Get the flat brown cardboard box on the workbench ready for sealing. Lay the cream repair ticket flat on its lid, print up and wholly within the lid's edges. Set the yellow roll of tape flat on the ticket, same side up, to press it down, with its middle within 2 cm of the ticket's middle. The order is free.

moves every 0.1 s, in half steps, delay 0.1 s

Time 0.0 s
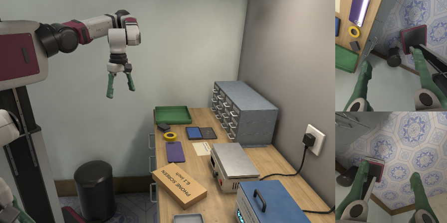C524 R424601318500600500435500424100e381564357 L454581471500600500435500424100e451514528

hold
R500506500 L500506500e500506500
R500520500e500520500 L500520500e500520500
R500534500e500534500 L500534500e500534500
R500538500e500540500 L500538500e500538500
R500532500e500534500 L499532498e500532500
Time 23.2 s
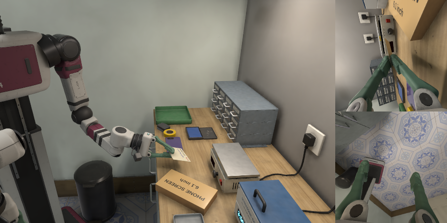C524 R424610318500600500435500424100e382573357 L508629434595529489469593482000e408608476

L515494455485476526500
L514492453485476526500
L512490454487476525500
L512490454487476525500
L512490454485476524500
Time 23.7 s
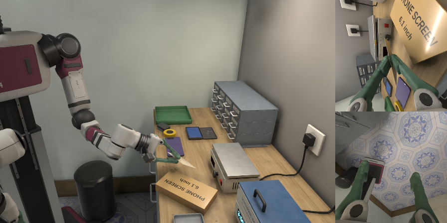C524 R424610318500600500435500424100e382573357 L511627421586551505455581462000e418603456

L514488453485476524500
L515490455485476526500
L515490455487478525500
L514488453487478523500
L511488456486478522500
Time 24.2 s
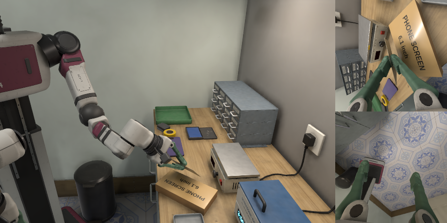C524 R424610318500600500435500424100e382573358 L515624408569571515449562441000e433590440

L506492475490486514500
L502498493
hold
hold
L502514499
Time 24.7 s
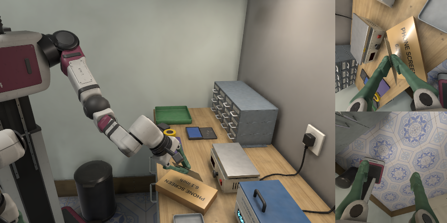C524 R424610318500600500435500424100e382573357 L517623402559579517449553432000e439581433

L506528498502500499500
L506526498
L504520499500500500534
L500512500
hold
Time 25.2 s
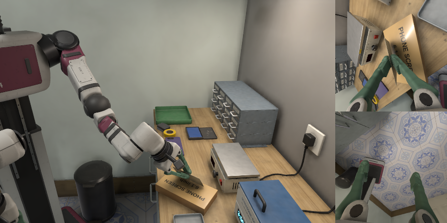C524 R424610318500600500435500424100e382573357 L518629402560578518450554432000e440579432

hold
hold
hold
hold
L500500500
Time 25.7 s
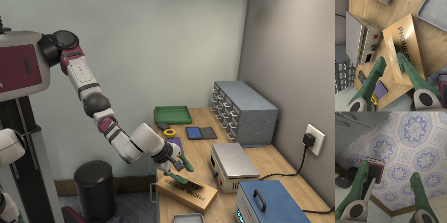C524 R424610318500600500435500424100e382573357 L518629402560578517450553432032e440579432

hold
L496508493
L490518489
L489524487
L489524487
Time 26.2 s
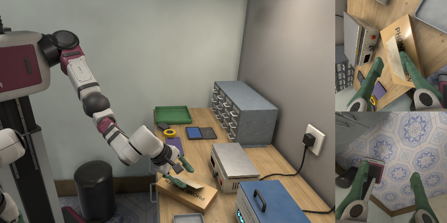C524 R424610318500600500435500424100e382573357 L517631400559578517450553432040e440578431

L481516475
L476502466
L479482475499504503500
L486466490498506507500
L489462499496508508500
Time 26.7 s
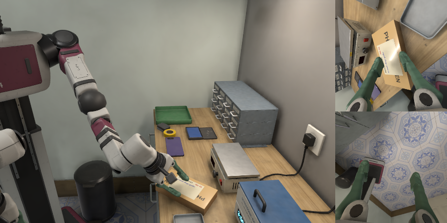C524 R424610318500600500435500424100e382573357 L512633394559579517449553433040e438574426

L492462507496510508500
L491474535496512512500
L491486568494516515540
L493500593494518515500
L496508602496516512500
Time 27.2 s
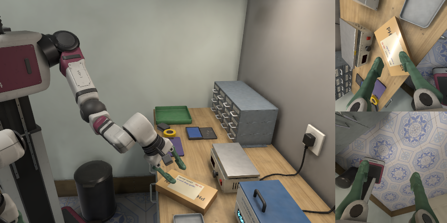C524 R424610318500600500435500424100e382573357 L509625401552585506436544437040e435587437

L495510605496514512500
L495510605496514512500
L495510605496514514500
L494510603496514514500
L496510602496514512500
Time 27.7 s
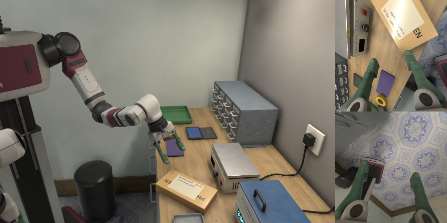C524 R424610318500600500435500424100e382573357 L508627430542591495423533445068e437598464

L497510604496514512500
L494510603494514513500
L492508602494514513500
L492508602494516513500
L494508601494516515500
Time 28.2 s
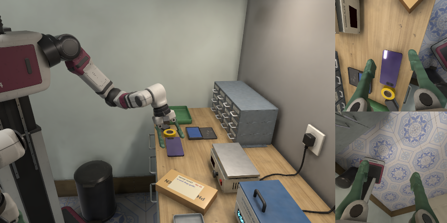C524 R424610318500600500435500424100e382573357 L506630458530594485413521456080e440593500

L494508601496514514500
L494508601496514512500
L492508602494514513500
L492508602494514513500
L494506595496514512500
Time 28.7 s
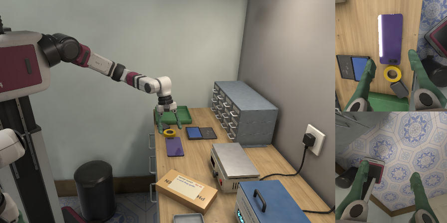C524 R424610318500600500435500424100e382573357 L505632487516596477405508468080e441571527

L496506582495512510500
L498504549497508505500
hold
hold
hold
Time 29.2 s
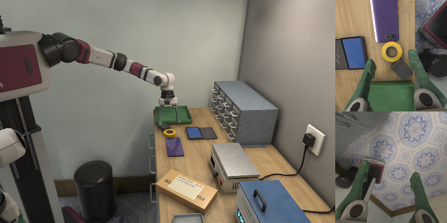C524 R424610318500600500435500424100e382573357 L504633504507596473403501477080e442562532

hold
L498530488499498503500
L499560477
L499560479
L499544492
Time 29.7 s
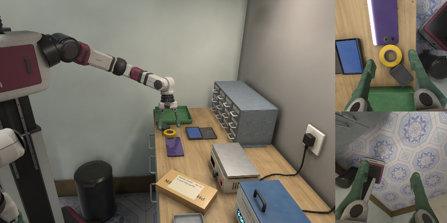C524 R424610318500600500435500424100e382573357 L504640502506596473403499476080e442569528

L499522498
hold
hold
L500500500500500500475
L500500500
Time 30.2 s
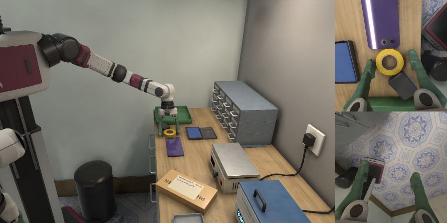C524 R424610318500600500435500424100e382573357 L504646500506596473403499476080e441574525

hold
hold
hold
hold
hold
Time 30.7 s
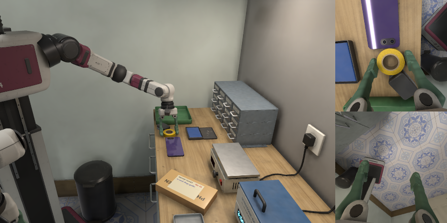C524 R424610318500600500435500424100e382573357 L504646500506596473403499476061e441574525

hold
hold
hold
L501462497
L503428489
L504428461500496500500
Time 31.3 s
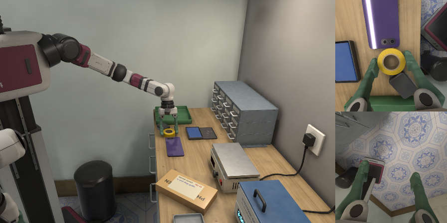C524 R424610318500600500435500424100e382573357 L504643500506596473403500476060e442572526

L506444430500492500500
L511470408500492500500
L514494398498490501500
L516502396498490501500
L514502396500490500500
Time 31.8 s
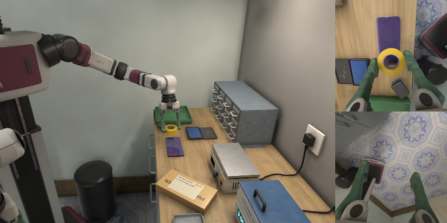C524 R424610318500600500435500424100e382573357 L506631481508596474405499469060e445573522

L511502395500490500500
L512500397500490500500
L512500397500490500500
L514502396499490498500
L514502396501488497500
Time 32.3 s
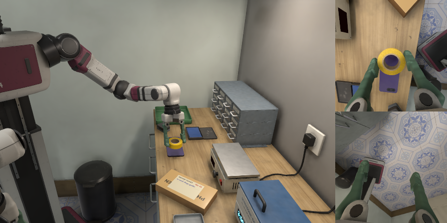C524 R424610318500600500435500424100e382573358 L510631452510596474408499460060e450587495

L512502397502488499500
L512500397500490500500
L512500397499490498500
L514502396499490498500
L513502399499490498500
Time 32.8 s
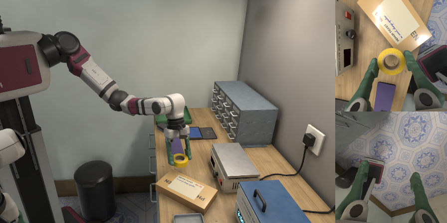C524 R424610318500600500435500424100e382573358 L513632423513596476413499451060e452587465

L512500410499490498500
L511500427499492498500
L508500460
hold
L501500502498498501500
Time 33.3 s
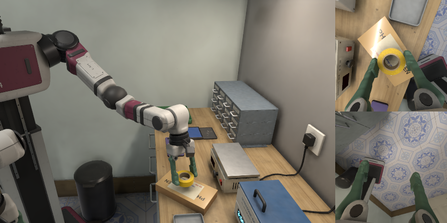C524 R424610318500600500435500424100e381573357 L516632401515596477416500445060e454574443

hold
hold
L504514499
L506526500501500497500
L506526498
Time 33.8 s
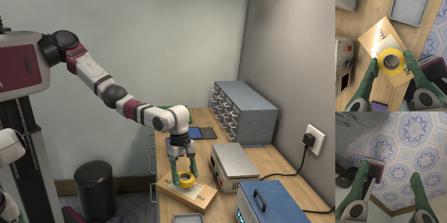C524 R424610318500600500435500424100e382573358 L516634401514596477417499444060e454573443

L504520499500500500520
L503510501500500500500
hold
hold
hold
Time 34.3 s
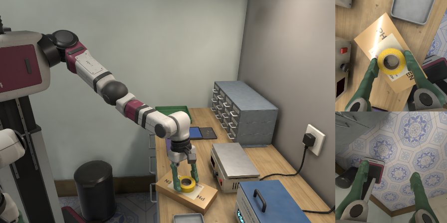C524 R424610318500600500435500424100e382573357 L517638401515596477417500444061e455569439

hold
hold
hold
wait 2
L496470499
L491440499
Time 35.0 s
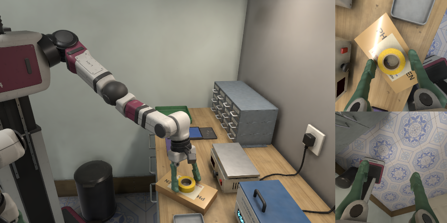C524 R424610318500600500435500424100e381573357 L517638401515596477417500444080e455569439

L477430499
L460430499
L451434498
L455442498
L470466499
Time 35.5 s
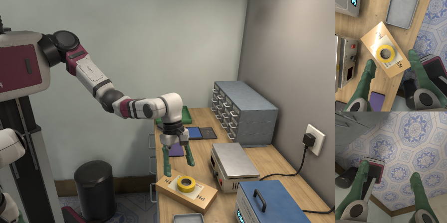C524 R424610318500600500435500424100e382573357 L510620400516596477417501444080e451580446

L489490499
hold
L500500500
hold
hold
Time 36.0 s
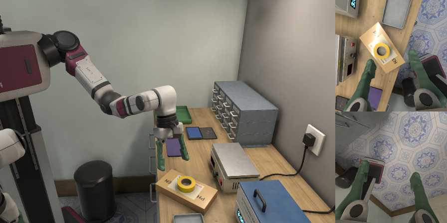C524 R424610318500600500435500424100e382573357 L506616400515596477417500444080e450582446

hold
hold
hold
hold
hold
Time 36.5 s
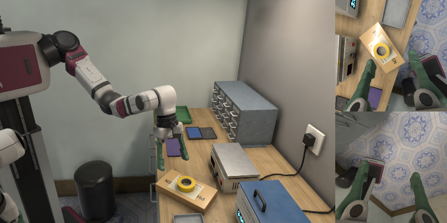C524 R424610318500600500435500424100e382573357 L506616400515596477417500444080e450582446

hold
hold
hold
hold
hold
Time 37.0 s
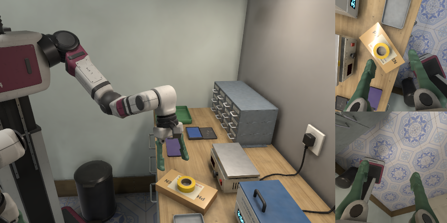C524 R424610318500600500435500424100e382573357 L506616400515596477417500444080e450582446

done
